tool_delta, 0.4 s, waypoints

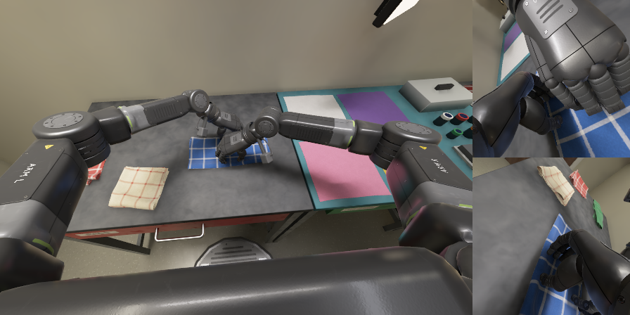R -16 556 354, -3 99 11, -100 -2 -9, 38, tips 15 20 125, 21 73 125, 4 74 125, -13 74 122, -27 75 110. L -21 556 453, 1 100 8, -100 2 -9, 38, tips 15 -20 124, 21 -74 125, 4 -74 125, -13 -74 122, -28 -76 109. Base. Head -5 56. Camera 1412, 0 84 55, 100 0 0

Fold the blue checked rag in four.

R500500505498501499468t502522495i500487497m500493499r500492500l500493500 L500501505501500500468t502477495i500513498m500508498r500507500l500508500 B500500500 E501500
